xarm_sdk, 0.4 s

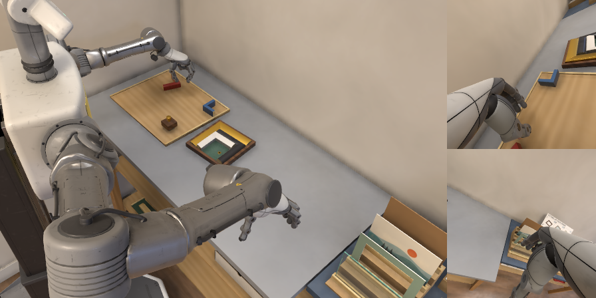R 428 -419 377, 0 0 -100, 100 0 0, 104, tips 9 -10 133, 25 112 135, 6 113 135, -11 113 131. L 587 590 102, 3 -2 -100, -96 29 -4, 33, tips 15 -26 134, 26 -75 136, 6 -75 135, -11 -44 71. Base. Camera 81 -916 1194, 31 65 -69, 91 -42 1
right.set_servo_cartesian([428.0, -418.5, 377.4, -179.9, 0.0, 90.0])
right.set_gripper_position(850)
right.move_thumb(8.8, -10.0, 133.1)
right.move_index(24.9, 112.3, 134.9)
right.move_middle(6.5, 112.7, 135.3)
right.move_ring(-11.4, 113.1, 131.3)
left.set_servo_cartesian([586.9, 590.4, 101.7, -177.7, -0.7, -107.0])
left.set_gripper_position(267)
left.move_thumb(14.5, -26.3, 134.4)
left.move_index(25.9, -75.1, 135.9)
left.move_middle(6.3, -75.1, 135.3)
left.move_ring(-10.8, -43.6, 71.3)
base.move(0.0, 0.0, 0.0)

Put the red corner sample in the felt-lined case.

right.set_servo_cartesian([427.8, -418.3, 377.6, -179.9, 0.0, 90.0])
right.move_index(24.9, 112.2, 134.9)
right.move_middle(6.5, 112.7, 135.4)
left.set_servo_cartesian([591.1, 678.5, 82.6, -175.4, 0.2, -93.9])
left.move_thumb(14.7, -25.9, 134.5)
left.move_index(25.8, -74.6, 135.8)
left.move_middle(6.3, -74.4, 135.3)
left.move_ring(-10.8, -43.6, 71.4)
base.move(0.0, 0.1, 0.0)
